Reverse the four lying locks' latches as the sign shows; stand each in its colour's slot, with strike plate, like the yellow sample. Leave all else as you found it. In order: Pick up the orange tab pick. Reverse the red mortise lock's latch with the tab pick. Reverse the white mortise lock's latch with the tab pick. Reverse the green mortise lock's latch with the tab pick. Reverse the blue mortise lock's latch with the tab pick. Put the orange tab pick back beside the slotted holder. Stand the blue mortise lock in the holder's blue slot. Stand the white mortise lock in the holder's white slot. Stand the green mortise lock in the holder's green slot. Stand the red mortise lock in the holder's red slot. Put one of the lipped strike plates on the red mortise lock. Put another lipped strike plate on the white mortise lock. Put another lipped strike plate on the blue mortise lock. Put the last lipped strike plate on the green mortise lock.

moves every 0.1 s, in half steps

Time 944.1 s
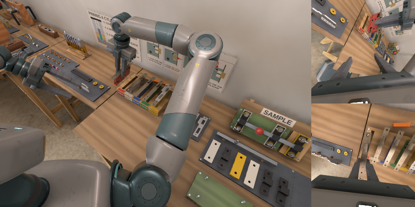C551 R454637408479598503586520454022e540574361 L412627368570571507571430507088e292595323

R544538571504528474500
R528554542
R516556519503508492500
R507546507502504496500
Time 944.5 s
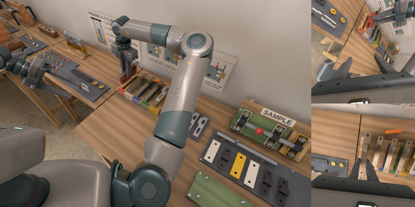C551 R459646418491599506582511444022e535575364 L412627368570571507571430507088e292595323

R502530502
hold
hold
hold
hold
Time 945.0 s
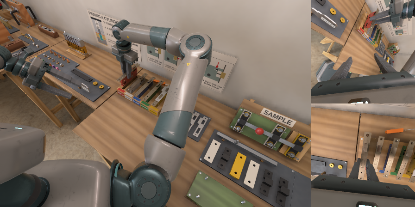C551 R459649418491599506582510443022e534577365 L412627368570571507571430507088e292595323

R504498496504500506500e510500495
R505498494507500509500
R507498493511498513500
R507498493511498513500
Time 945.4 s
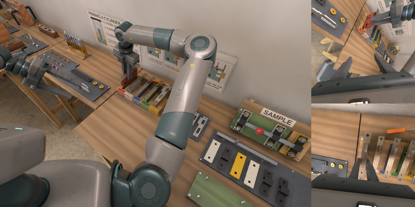C551 R460649418487599510581516444022e538577363 L412627368570571507571430507088e292596323

R505504494
R504510496504500506500
R502516496
R502516498500500502500
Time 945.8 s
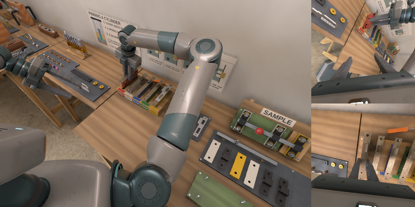C551 R460652417483598512581521445022e542578362 L412627368570571507571430507088e292596323

R504512496
R505508494500500500500
R504506496498500496500
R500506498495500490500
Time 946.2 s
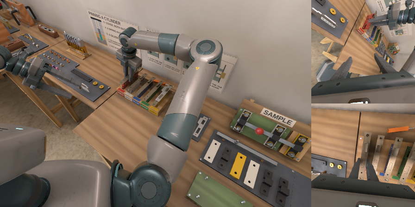C551 R461653417484598511581520444022e543580362 L412627368570571507571430507088e292596323

R494510502489500483500
R492516505486500477500
R490520505484500475500
R492524505488500479500
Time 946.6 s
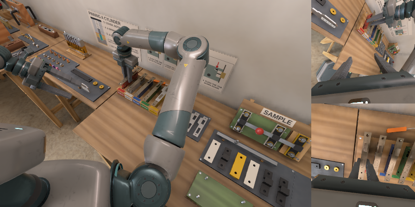C551 R460657418495600503582506443022e533579366 L412627369570571507571430507088e292596323

R494522502493500485500
R498520500
R500516498
R502510498500500500500
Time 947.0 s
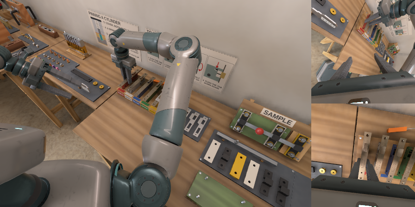C551 R459661419500600500582500443022e527581369 L412627368570571507571430507088e292596323

hold
hold
R500498498
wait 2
R500500498500500500518
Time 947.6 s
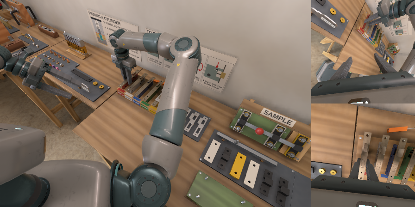C551 R459661419500600500582500443024e527581369 L412627368570571507571430507088e292596323

hold
R502500498
hold
R502494498
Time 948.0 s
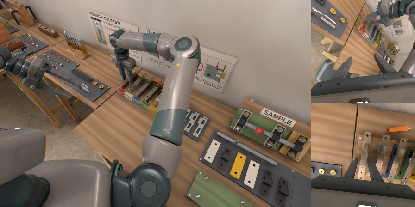C551 R459661419500600500582500443040e527581369 L412627368570571507571430507088e292596323

R502488498
R502470498500500500497
R504450496
R513434489
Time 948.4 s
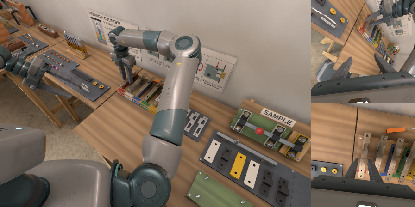C551 R459656418500600500582500443037e527580368 L412627368570571507571430507088e292596323

R528430476
R551440456
R575458436e581472455
R596476418e604480443
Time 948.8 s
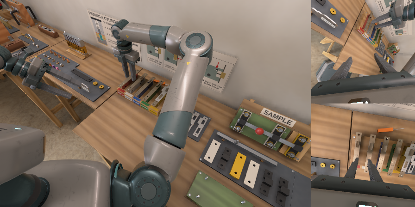C551 R465648413500600501582500443037e534574363 L411627368570571507571430507088e292596323

R609490407
R614496400
R616498400
R616498398
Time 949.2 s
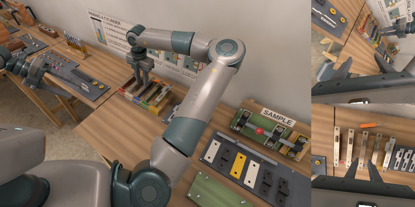C551 R482647399500600501582500443037e554573352 L412627368570571507571430507088e292596323

R618498398
R618500398
R618502398e610536399
R614512402e604544397
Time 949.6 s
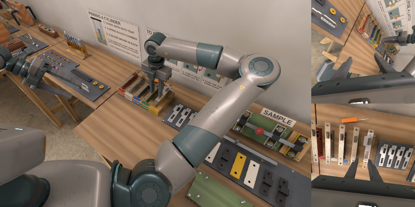C551 R503647381500600501582501443037e573578337 L412627368570571507571430507088e292596323

R609526407
R595544416
R580560429
R562564445
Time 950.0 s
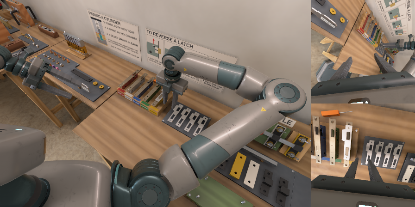C551 R518654368500600501582501443037e587588322 L412627368570571507571430507088e292596323

R543554460
R524534476
R511516487
R503506494
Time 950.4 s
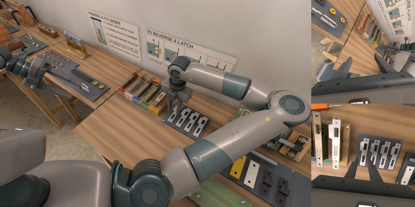C551 R522660365500600500582500443037e592594316 L412627368570571507571430507088e292596323

hold
hold
hold
R500506498
R500514498
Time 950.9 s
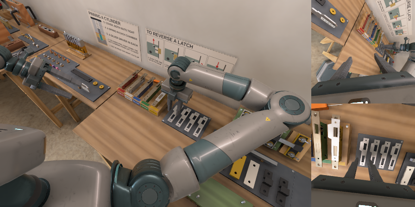C551 R523661365500600500582500443037e592595316 L412627368570571507571430507088e292596323

R502530498
R502542498
R502546498
R500542498500502502500e498510504
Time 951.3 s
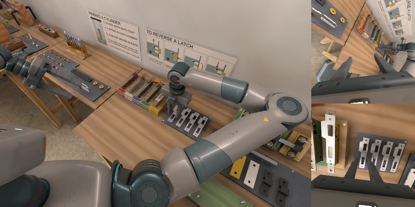C551 R523667365500600500582500443037e592597316 L412627368570571507571430507088e292596323

R500532498
R498522498
hold
hold
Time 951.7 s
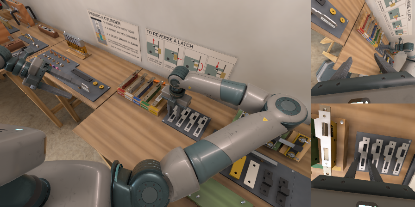C551 R523671365500600500582500443037e592598316 L412627368570571507571430507088e292596323

hold
R500498498500500500484
hold
R500498498
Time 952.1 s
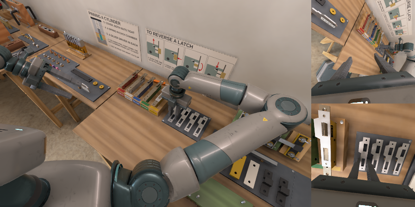C551 R523671365499600500582500443023e592598316 L412627368570571507571430507088e292596323

R500500498500500500496
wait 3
R500490498
R498478498
R490454505
R481430514
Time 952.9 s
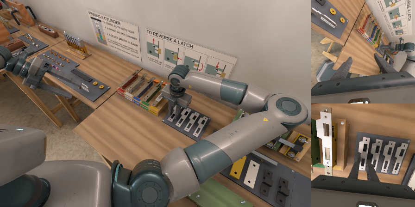C551 R523669365499600500582500443023e592597316 L412627368570571507571430507088e292596323

R466408529
R449396542e452426554
R431400558e434416572
R414414571e419414585
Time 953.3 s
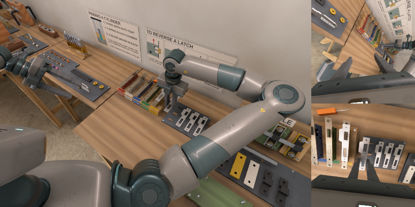C551 R516654371500600500582500443023e586588323 L412627368570571507571430507088e292596323

R400438582
R391460591
R386480598
R382490600
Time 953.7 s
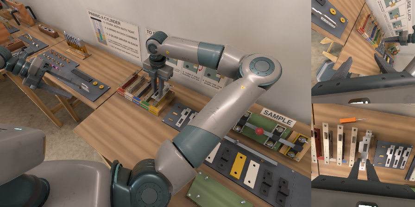C551 R502647383500600499582499443023e571577339 L412627368570571507571430507088e292595323

R380496602e376474599
R380500602e373480593
R384502600
R389504595
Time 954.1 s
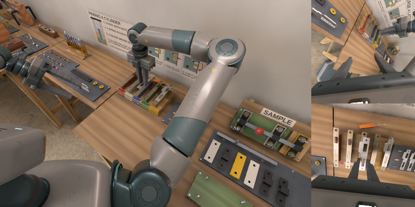C551 R481646401500600499582499443023e551573354 L412627368570571507571430507088e292595323

R406514582
R425520564
R453524542
R476522522
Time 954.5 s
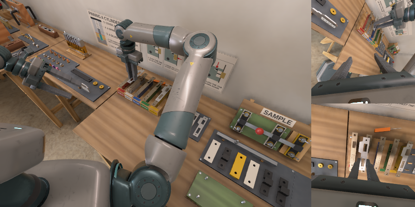C551 R468649413500600499582500443023e536574363 L411627369570571507571430507088e292595323

hold
R498506502
hold
hold
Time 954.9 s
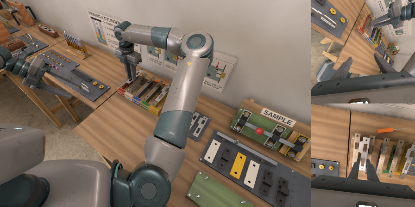C551 R467651414499600500582500443023e535575364 L412627368570571507571430507088e292595323

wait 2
R492500503
R483500509
R467504519
R462504525
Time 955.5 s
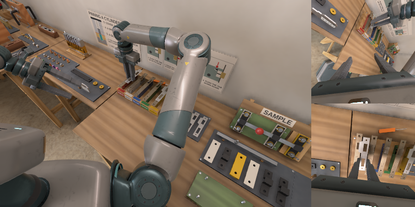C551 R464651416500600500582500443023e533576365 L412627368570571507571430507088e292595323

R466508521
R477508514
R489510507
R496512502
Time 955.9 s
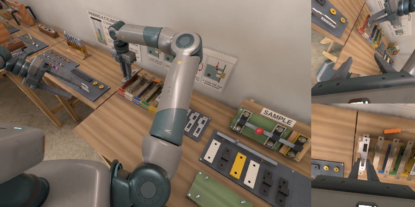C551 R460652419500600499582500443023e527577367 L411627369570571507571430507088e292595323

R500512500
R500512500
R500510498
R500510498
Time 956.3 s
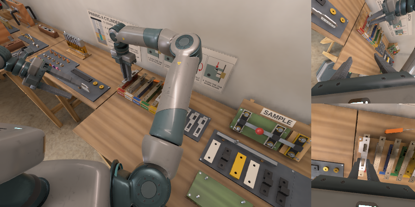C551 R459655419500600500582500443023e527578368 L412627368570571507571430507088e292595323

hold
hold
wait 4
R504500500
hold
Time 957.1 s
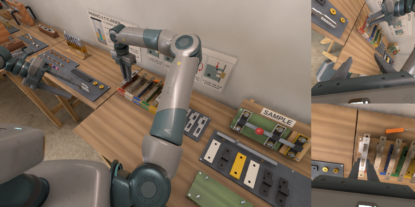C551 R459656419500600500582500443023e527579368 L412627368570571507571430507088e292595323

hold
R502500498498500500500
hold
hold
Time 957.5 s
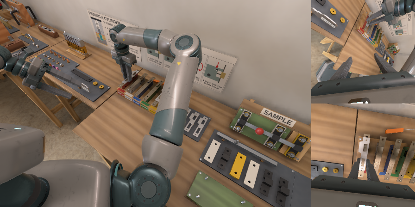C551 R459656419500600499582500443023e527579368 L412627368570571507571430507088e292595323

hold
R502500498500500500514
hold
hold
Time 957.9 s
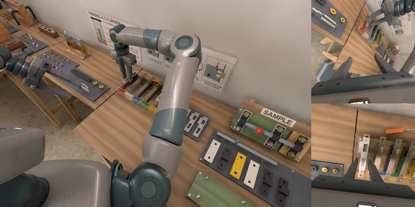C551 R460656419500600499582500443037e527579368 L412627368570571507571430507088e292595323

hold
R500496498
R500490498
R502480496
R509466489
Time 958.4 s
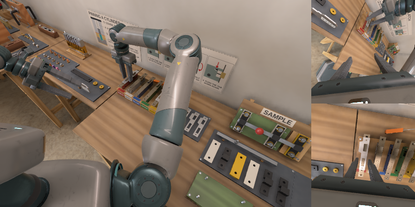C551 R460655419500600499582500443037e527579368 L412627368570571507571430507088e292595323

R522456480
R545454462
R569462442e573474458
R592474422
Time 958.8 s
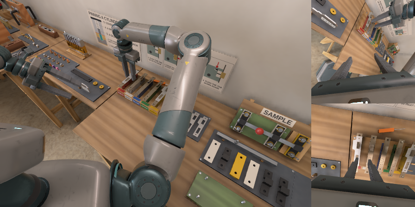C551 R467648413500600500582500443037e534575364 L411627368570571507571430507088e292595323

R607486409
R616494402
R620498400
R620498398
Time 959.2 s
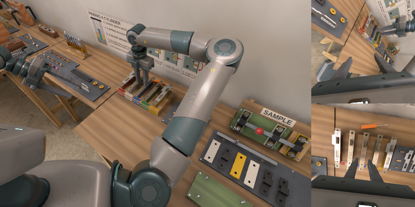C551 R484647398499600500582501443037e553574353 L412627368570571507571430507088e292596323

R620498398
R620498396e615526404
R620500396500498498500e610534399
R618508398e606544395
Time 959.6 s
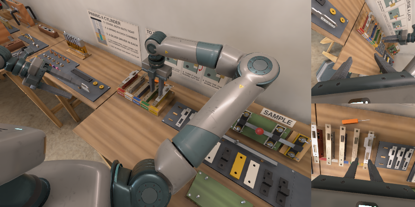C551 R503647383499600500582501443037e572578337 L412627368570571507571430507088e292596323

R618518400e602560393
R615534404e594572394
R611548407e587580390
R599556414e574584398
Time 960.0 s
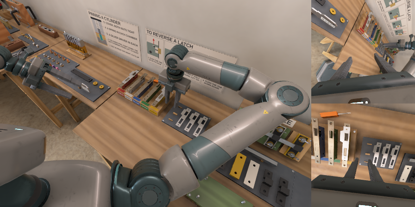C551 R521653368499600501582501443037e588588320 L412627368570571507571430507088e292596323

R586554423
R565544440
R545530458
R524516476
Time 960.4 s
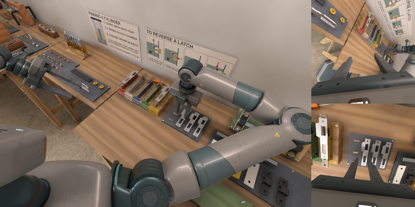C551 R532660359500600500582501443037e597600306 L412627368570571507571430507088e292596323

hold
R503502494
hold
R500498498
hold
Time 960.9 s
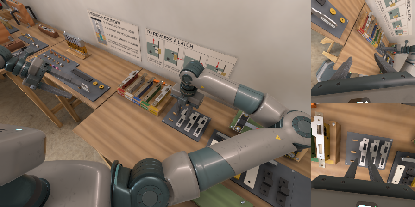C551 R533661358500600500582500443037e598602304 L412627368570571507571430507088e292596323

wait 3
R498496498
hold
hold
R498506498
R498516498
R498530498
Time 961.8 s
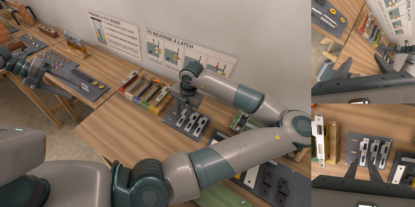C551 R532661358500600500582500443037e598602304 L412627368570571507571430507088e292596323

R500542498500502500500
R500546498
R500542498
R498532498
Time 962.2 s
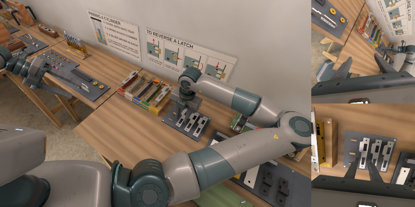C551 R532668358500600499582500443037e598604305 L412627368570571507571430507088e292596323

R498520498
R500512498
hold
R500500498
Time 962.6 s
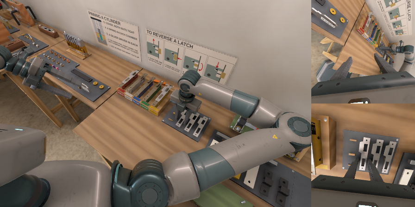C551 R532671358500600500582500443037e598605304 L412627368570571507571430507088e292596323

R498498498502500500483
hold
hold
R500498498
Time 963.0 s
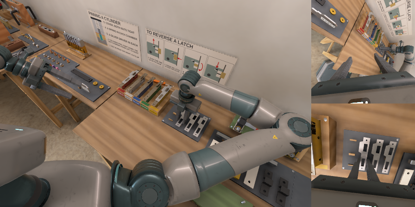C551 R532671358500600500582500443023e598605304 L412627368570571507571430507088e292596323

hold
R500498498500500500496
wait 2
R498490498
R498478498
R490458505
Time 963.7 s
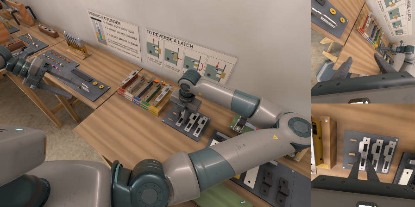C551 R532670358500600500582500443023e598605304 L412627368570571507571430507088e292596323

R481442514
R460428531e470440555
R442422549e456418574
R423420567
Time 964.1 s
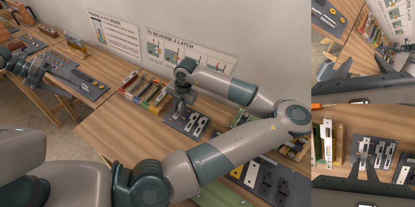C551 R526659364500600500582500443023e595598311 L412627368570571507571430507088e292596323

R410422578
R403430584
R397442587
R393458589
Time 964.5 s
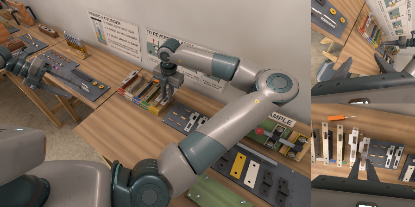C551 R511648377500600500582499443023e583583327 L412627368570571507571430507088e292596323

R391472591e396442603
R389484595e392454599
R387492596500500502500e388464598
R389500595e387478592
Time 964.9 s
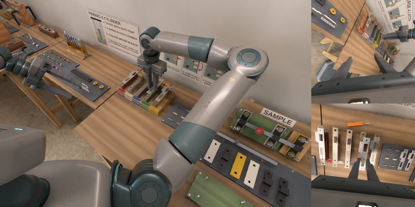C551 R496646390500600499582499443023e566575343 L412627368570571507571430507088e292596323

R395504591
R412514575
R433520558
R457524538
